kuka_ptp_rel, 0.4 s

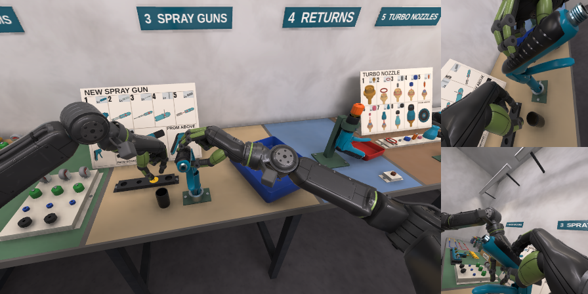R joints 54 47 -55 111 131 -14 -41, 485 -11 995, 18 86 -47, 43 36 83, 25, tips 14 26 124, 23 66 125, 7 66 125, -10 43 56, -22 42 51. L joints 80 36 -66 96 79 -72 6, 531 79 914, 2 1 -100, -63 77 0, 7, tips 15 -31 125, 15 -62 125, 7 -43 74, -10 -40 66, -21 -39 59. Torso joints 299. Base. Head -11 35. Camera 109 -18 1284, 80 -16 -58, -20 -98 0

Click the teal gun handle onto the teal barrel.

R: PTP_REL {A1 -0.79, A2 -0.10, A3 -0.07, A4 -0.08, A5 -0.52, A6 -0.16, A7 -0.36}
R: GRIP(10.9)
L: PTP_REL {A1 4.43, A2 -4.41, A3 3.96, A4 -11.95, A5 14.64, A6 -7.76, A7 -24.72}
L: GRIP(0.5)
L: SET_thumb({thumb_x 0.4, thumb_y -6.0, thumb_z -1.8})
L: SET_index({index_x 0.2, index_y 3.3, index_z -0.8})
